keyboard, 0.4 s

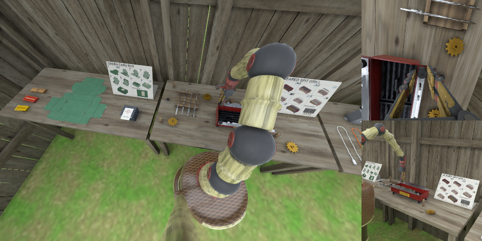R 330 789 587, 0 100 0, -4 0 100, 33. Base. Camera 922, 0 88 47, 100 0 0

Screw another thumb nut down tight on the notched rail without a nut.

> q46
